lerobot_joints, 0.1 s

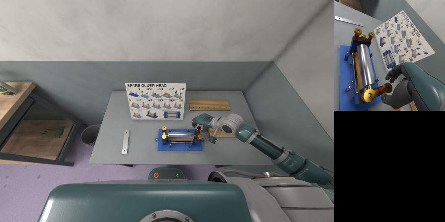R joints -7 63 -25 122 54 -44 -7, 369 -197 164, -1 -1 -100, 70 71 -1, 35, tips 15 22 125, 24 72 125, 6 72 125, -10 40 66, -21 39 59. Torso joints 891. Base. Head 0 60. Camera 119 -6 796, 51 0 -86, 0 -100 0
{"j1.pos": -7.3, "j2.pos": 63.4, "j3.pos": -24.8, "j4.pos": 122.2, "j5.pos": 53.5, "j6.pos": -43.8, "j7.pos": -7.0, "grip.pos": 36, "thumb_x.pos": 14.7, "thumb_y.pos": 22.2, "thumb_z.pos": 124.7, "index_x.pos": 23.7, "index_y.pos": 71.7, "index_z.pos": 125.5, "middle_x.pos": 6.3, "middle_y.pos": 71.8, "middle_z.pos": 125.3, "ring_x.pos": -9.6, "ring_y.pos": 40.0, "ring_z.pos": 65.8, "little_x.pos": -21.3, "little_y.pos": 38.7, "little_z.pos": 59.1, "t1.pos": 891.4, "forward.pos": 0.0, "left.pos": 0.0, "turn_left.pos": 0.0, "pan.pos": -0.1, "tilt.pos": 59.6}

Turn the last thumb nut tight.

{"j1.pos": 4.0, "j2.pos": 66.0, "j3.pos": -33.4, "j4.pos": 115.4, "j5.pos": 78.8, "j6.pos": -46.5, "j7.pos": -40.9, "grip.pos": 36, "thumb_x.pos": 14.6, "thumb_y.pos": 22.3, "thumb_z.pos": 124.7, "index_x.pos": 23.7, "index_y.pos": 72.1, "index_z.pos": 125.5, "middle_x.pos": 6.3, "middle_y.pos": 71.9, "middle_z.pos": 125.4, "ring_x.pos": -9.7, "ring_y.pos": 40.0, "ring_z.pos": 65.9, "little_x.pos": -21.1, "little_y.pos": 38.7, "little_z.pos": 59.2, "t1.pos": 891.4, "forward.pos": -0.1, "left.pos": 0.1, "turn_left.pos": 0.0, "pan.pos": -0.1, "tilt.pos": 59.6}
